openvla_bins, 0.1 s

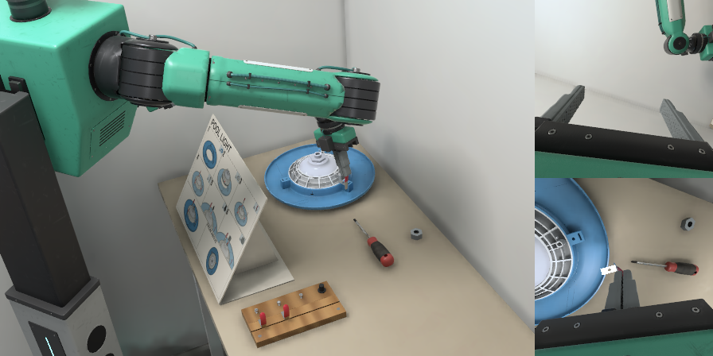R 203 -19 1857, 29 88 36, 60 12 -79, 1. L -213 -264 1788, 92 -37 -10, 36 75 55, 110. Base. Camera 1202, -10 -81 -58

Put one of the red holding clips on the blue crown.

131 118 142 127 124 125 0 128 128 128 128 128 128 255 128 128 128
